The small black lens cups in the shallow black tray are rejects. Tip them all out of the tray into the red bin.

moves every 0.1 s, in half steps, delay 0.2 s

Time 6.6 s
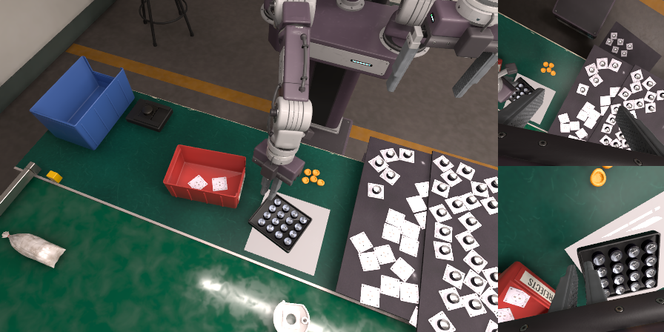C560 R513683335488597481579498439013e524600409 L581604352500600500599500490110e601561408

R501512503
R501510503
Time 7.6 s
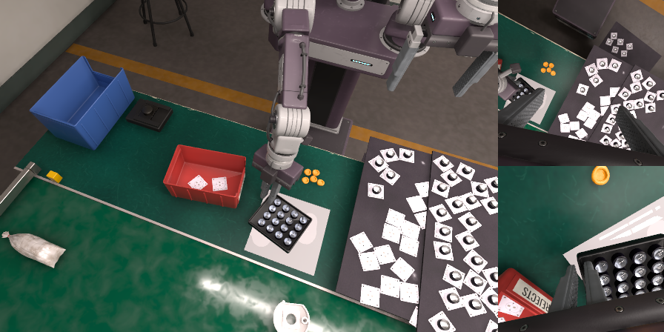C560 R514688335488597481579497439013e524603409 L581604353499600500599501490110e601561408

hold
hold
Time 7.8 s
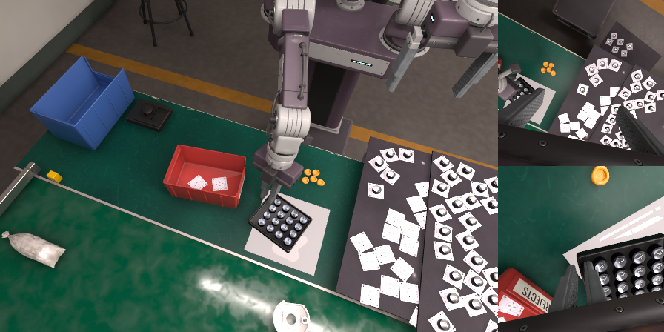C560 R514688335488597481579498439013e525603409 L581604352500600500599500490110e601561407

hold
hold
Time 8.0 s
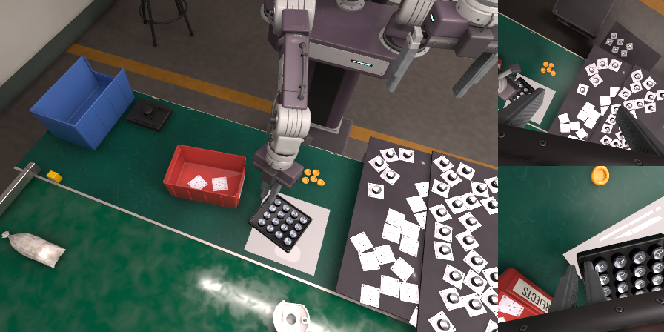C560 R514688335488597481579498439013e525603409 L581604352500600500599500490110e601561408

R499498502501500498487
hold
hold
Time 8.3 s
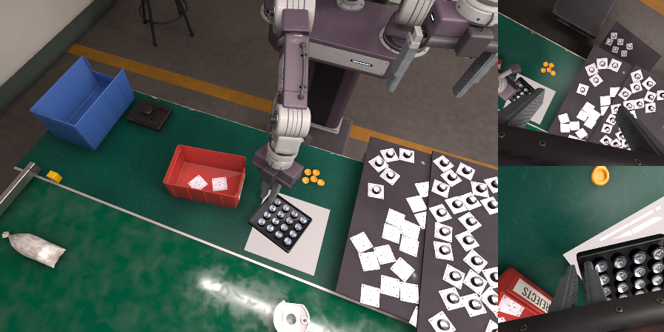C560 R514688335488597481579498439013e524603409 L581604352500600500599500490110e601561408

R501498503
R501496503
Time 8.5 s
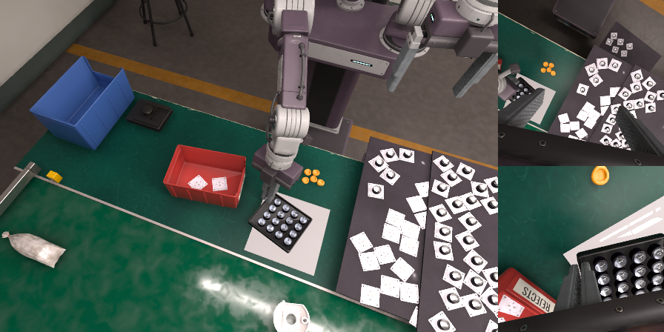C560 R513688335489598481579497439002e524603409 L581604352500600500599500490110e601561408

R501492503
R499488502
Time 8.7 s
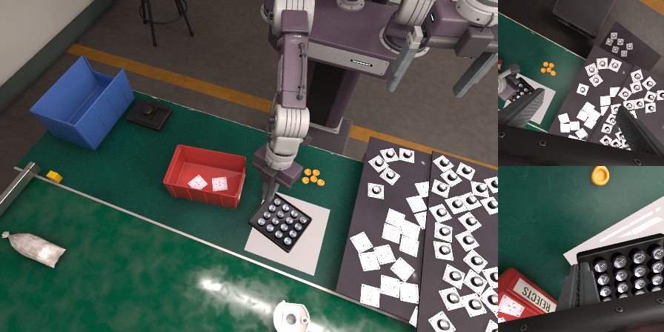C560 R514688335489598481579497439002e524603409 L581604352500600500599500490110e601561408

R499480502
R501472503
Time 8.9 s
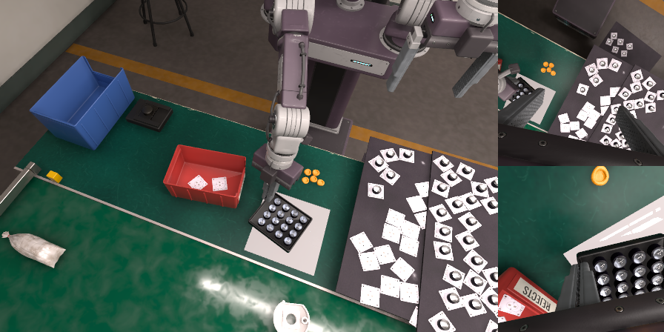C560 R514687335489598481579498439002e524603409 L581604352500600500599500490110e601561408

R501466503
R501464503
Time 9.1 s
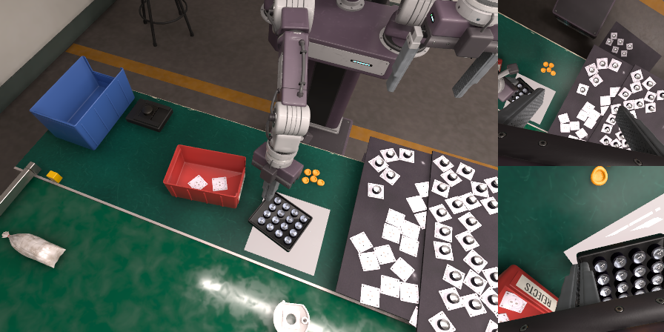C560 R513684335489598481579497439002e524601409 L581604352500600500599500490110e601561408

R499470502
R499476502
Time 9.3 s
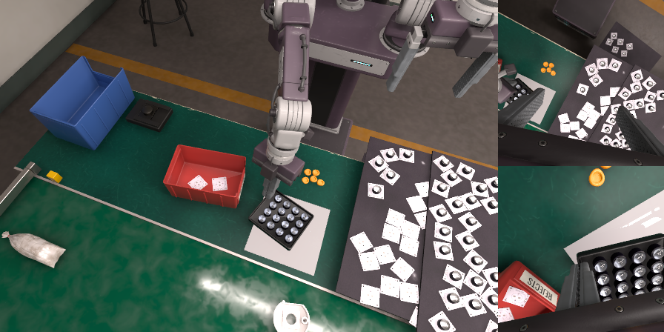C560 R514681335489598481579497439002e524599410 L581604352500600500599500490110e601561408

R499486502
hold
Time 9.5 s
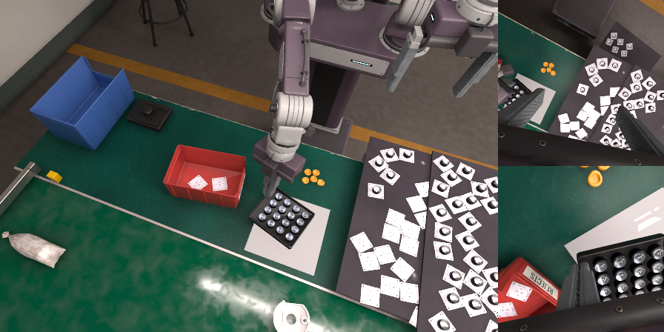C560 R513678335489598481579497439002e524599410 L581604352500600500599500490110e601561408

hold
hold
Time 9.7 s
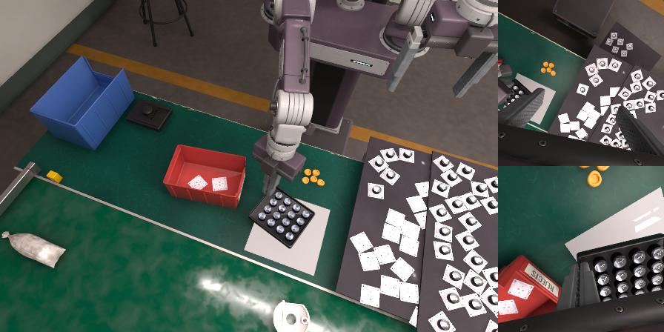C560 R513678335489598481579497439002e524599410 L581604352500600500599500490110e601561408

R501498503497500501500
R502488505497502501500
R504468509498508499500
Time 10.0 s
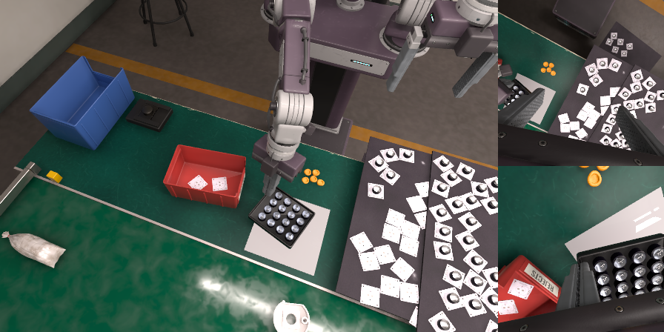C560 R513678335489598481579497439002e524598410 L581604352500600500599500490110e601561408

R509452516500516500500
R517448528500526500500
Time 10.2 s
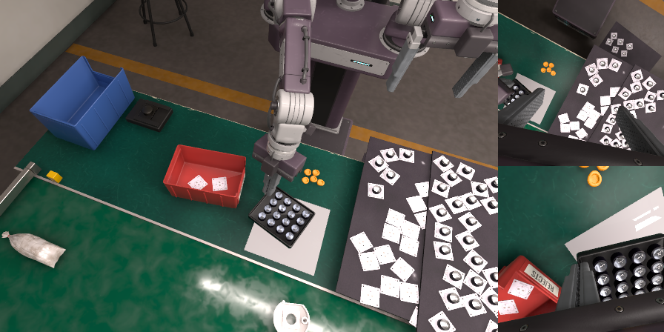C560 R514676335488597481578497438002e525595411 L581604352500600500599500490110e601561408

R519452536500534500500
R518458542501538498500
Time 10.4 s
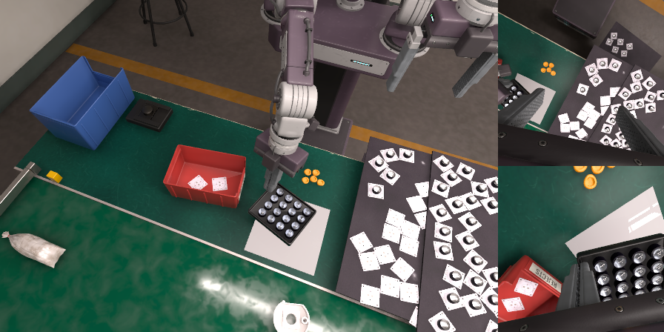C560 R515671337487597481574497432002e526591413 L581604352500600500599500490110e601561408

R513466543501538498500
R508472543501538498500
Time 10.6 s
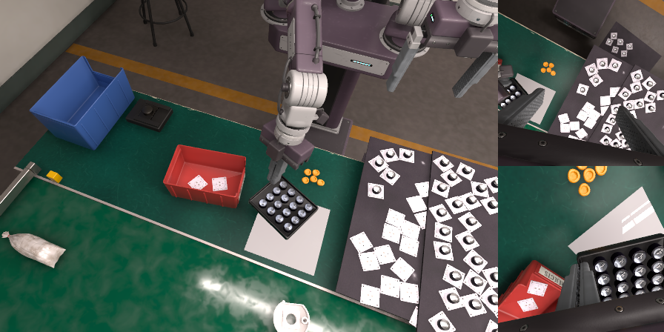C560 R517666341485597483564497423002e528586415 L581604352500600500599500490110e601561408

R505476541500538500500
R501480539500538500500
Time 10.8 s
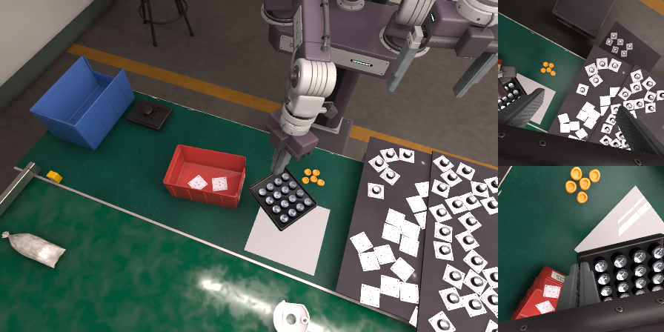C560 R518663345483597485552496415002e529582418 L581604352500600500599500490110e601561408

R501484535501536498500
R501486528502536496500
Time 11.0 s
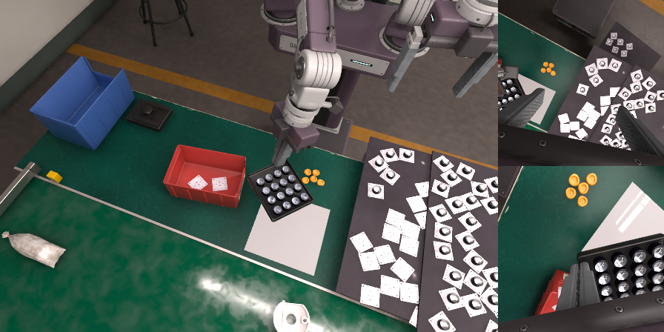C560 R519661349481597488540496408002e530579420 L581604352500600500599500490110e601561407

R502486522503538495500
R501488519503538495500
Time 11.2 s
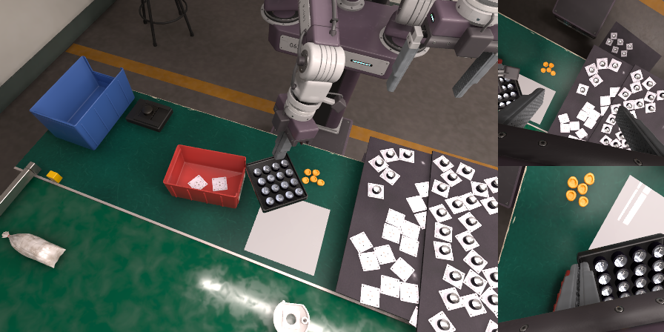C560 R519659352480598491527496404002e530578421 L581604352500600500599501490110e601561407

R501488514500536496500
R500488512498536495500
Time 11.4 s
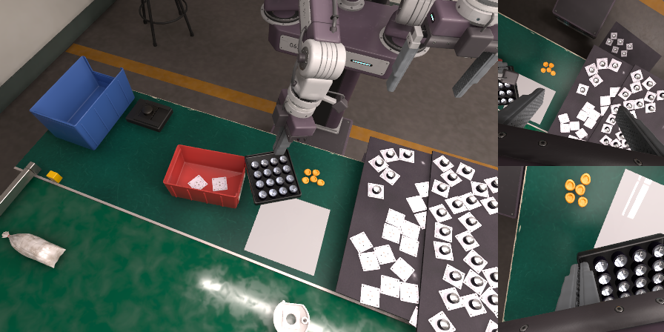C560 R519658354482598495513497401002e530578420 L581604352500600500599500490110e601561407

R500490509499538493500
R499490506499538493500
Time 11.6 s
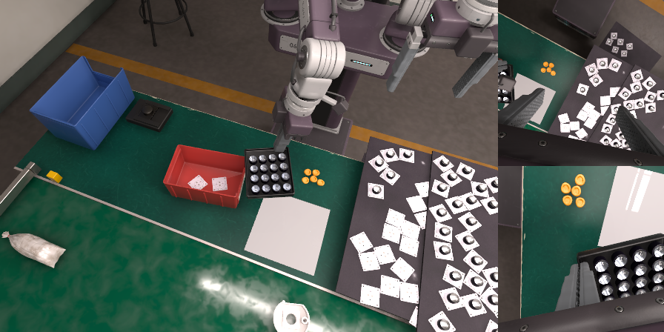C560 R519657356483598497499497400002e529578420 L581604352500600500599500490110e601561408

R500490504499536493500
R501490503499536493500
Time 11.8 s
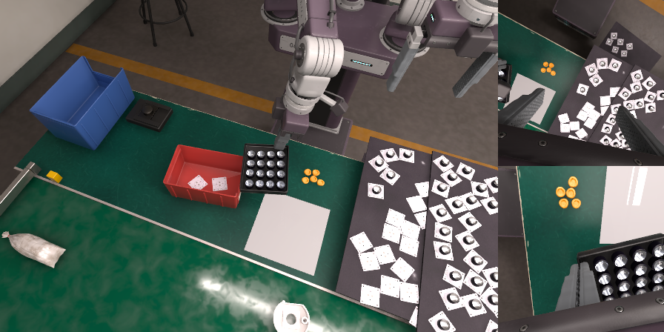C560 R519656356485599500485497401002e528579419 L581604352499600500599501490110e601561408

R500490500499536493500
R497490496498536492500
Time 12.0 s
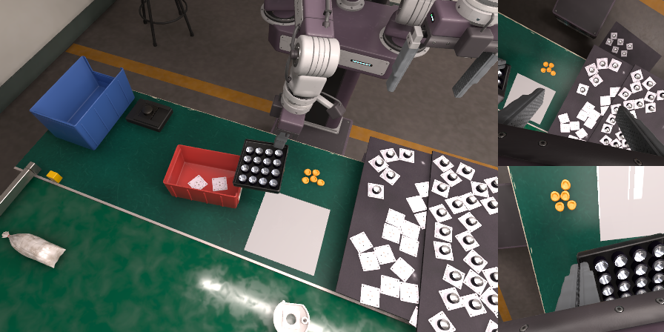C560 R519655357488599501472498404002e527580419 L581604352500600500599500490110e601561408

R496490495495536493500
R496490495495536493500
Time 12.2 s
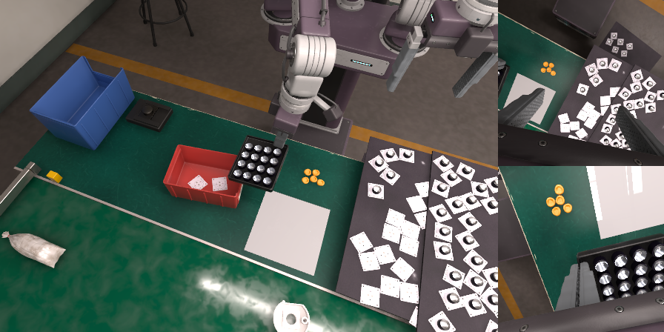C560 R519654356491600503459499409002e526582418 L581604352499600500599501490110e601561408

R495490493495536493500
R493492492495536493500
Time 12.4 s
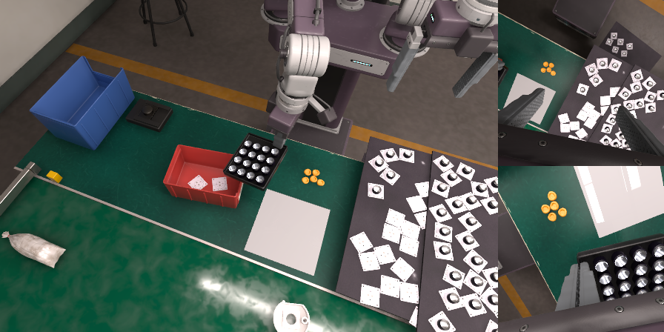C560 R519654355494600502447499415002e525582418 L581604352499600500599501490110e601561408

R492492489493536492500
R491490488493536492500
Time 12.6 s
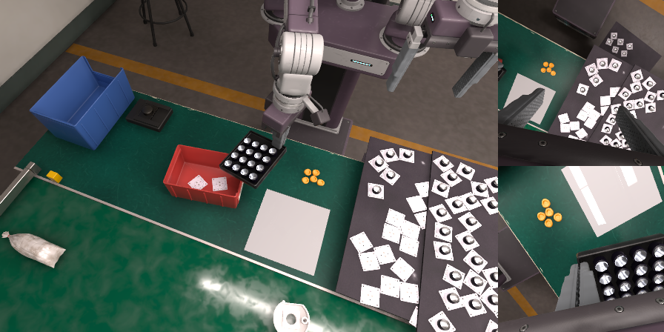C560 R518653354497600501436499423002e524583417 L581604352499600500599501490110e601561408

R488490489491536491500
R486490488490536492500
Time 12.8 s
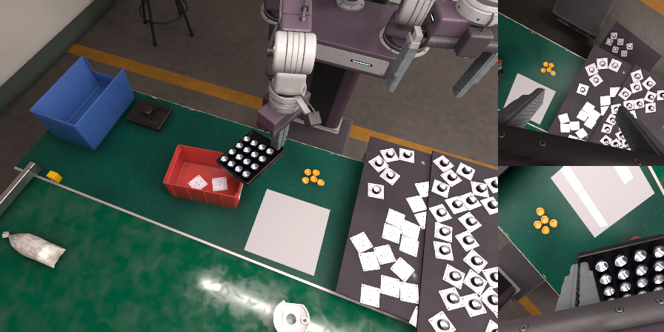C560 R517652353501600499426500433002e522583417 L581604352499600500599501490110e601561408

R484490487490536492500
R483490486489536494500
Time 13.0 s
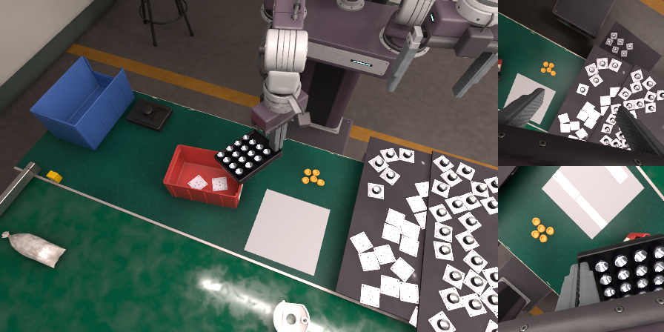C560 R516651352504600496417501444002e520582418 L581604352499600500599501490110e601561408

R479490484488534493500
R477488483486534492500
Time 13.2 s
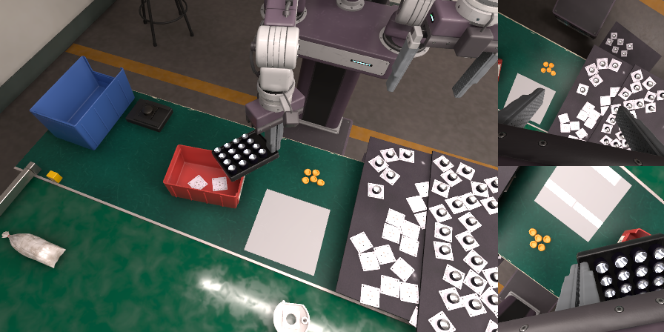C560 R514651350506600492411502455002e519581419 L581604352499600500599501490110e601561408

R475488484485534494500
R471488482485534494500
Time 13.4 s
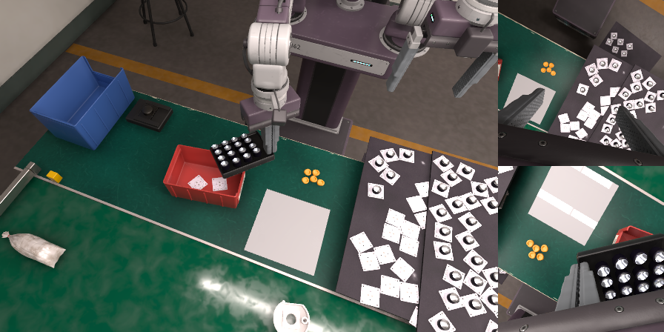C560 R512650348507599487406503467002e517579420 L581604352499600500599501490110e601561408

R468490480482532495500
R466490479480532496500
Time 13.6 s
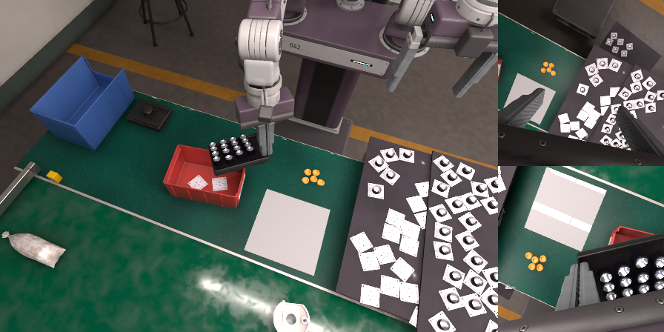C560 R509649346508598481402504479002e516577422 L581604352500600500599500490110e601561408

R460490478477530496500
R455488478472526496500
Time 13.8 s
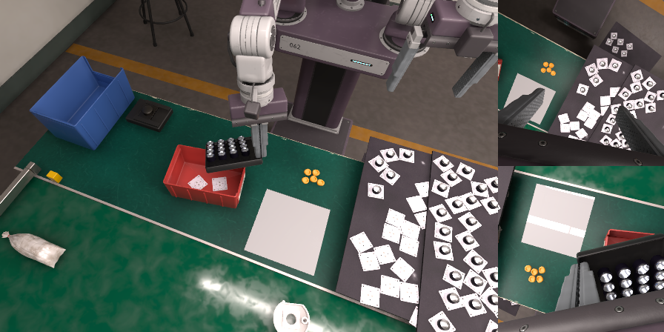C560 R506648343507596473401505490002e515575424 L581604352500600500599500490110e601561408

R451488477470520497500
R448490478465514497500
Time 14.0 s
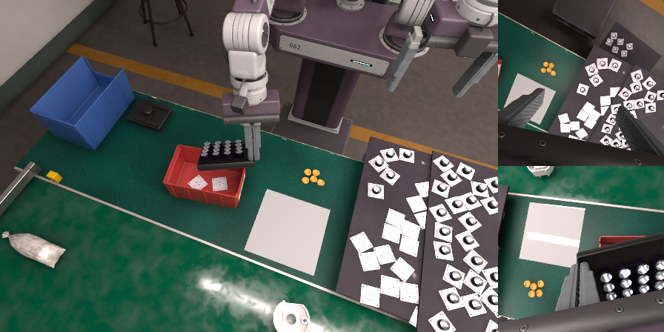C560 R501647341506593464400506501002e513572427 L581604352499600500599501490110e601561408

R448496483462506498500
R449504493462502499500
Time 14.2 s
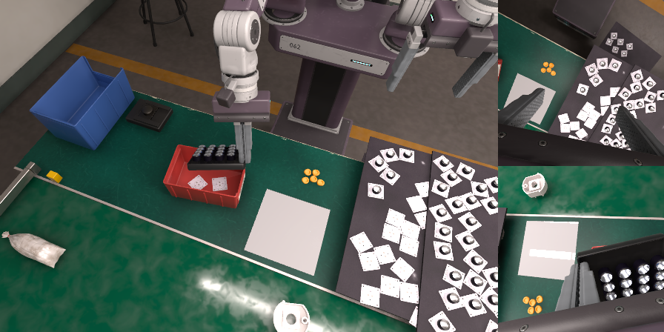C560 R496646338504588453401508507002e511570430 L581604352499600500599501490110e601561408

R461508497463500500500
R476510498468500501500
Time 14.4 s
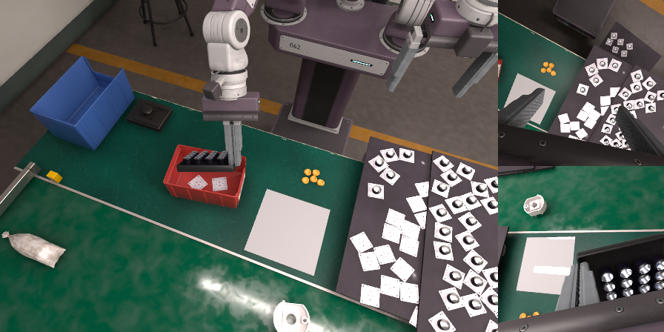C560 R490646336505581441401511507002e509568432 L581604352499600500599501490110e601561408

R487512499470500500500
R493514505472500501500
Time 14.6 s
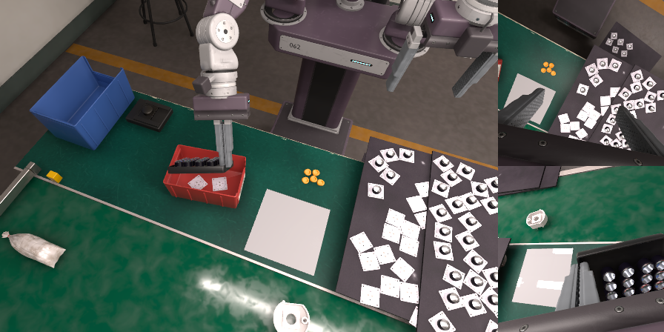C560 R487647336505572431401512505002e507568434 L581604352500600500599500490110e601561408

R497514510472500501500
R499516515468500501500
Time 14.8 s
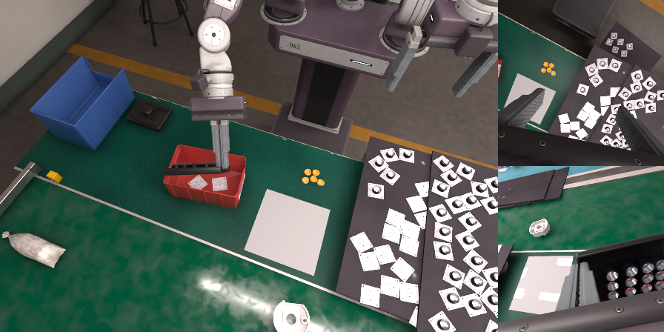C560 R485649335505565424401513504002e505568434 L581604352500600500599500490110e601561408

R498518520463500500500
R497518521461502501500
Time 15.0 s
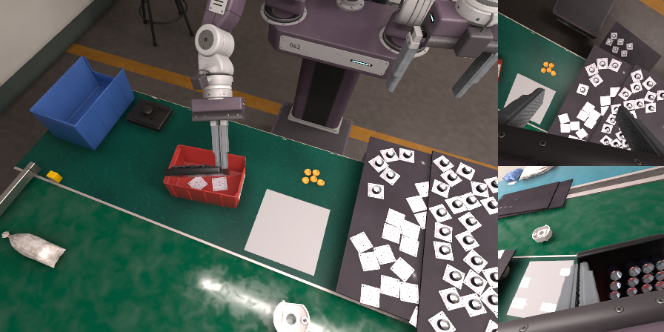C560 R485651337505557418401513503002e503569434 L581604352500600500599500490110e601561408

R499514522461502501500
R499508522462500499500
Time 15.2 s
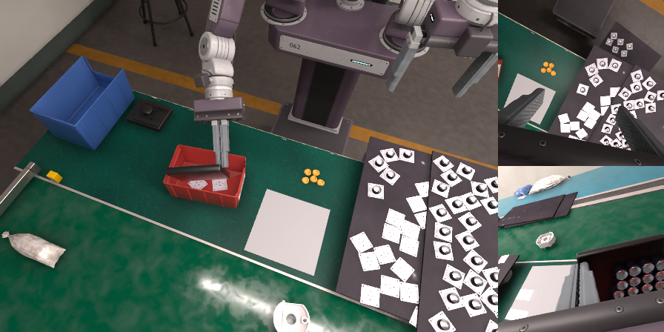C560 R485653339505545411401513501002e500573432 L581604352500600500599500490110e601561408

R502502522462498499500
R502498522464500499500
